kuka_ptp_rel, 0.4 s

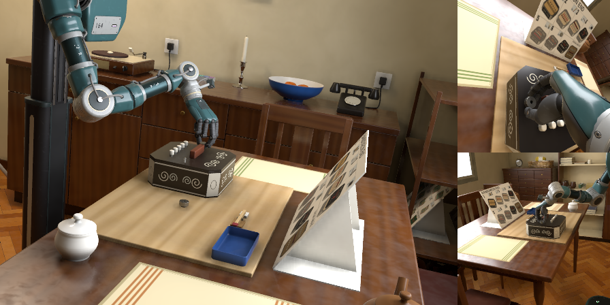R joints 27 5 -61 100 -11 -102 75, 462 80 877, 1 0 -100, 94 -34 1, 20, tips 15 27 125, 23 62 125, 6 62 126, -10 40 66, -22 40 59. Torso joints 786. Base. Camera 1134 -1366 1321, -36 89 -28, 90 41 13

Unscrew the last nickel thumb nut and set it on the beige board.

PTP_REL {A1 4.08, A2 11.60, A3 -2.72, A4 6.29, A5 17.11, A6 19.84, A7 -22.38}
GRIP(2.9)
SET_thumb({thumb_x 0.4, thumb_y 6.5, thumb_z -1.9})
SET_index({index_x -0.5, index_y -2.4, index_z -0.8})
SET_middle({middle_x 0.2, middle_y -3.0, middle_z -1.4})
SET_ring({ring_x 0.1, ring_y -0.2, ring_z -4.1})
SET_little({little_x 0.6, little_y 0.0, little_z -2.4})
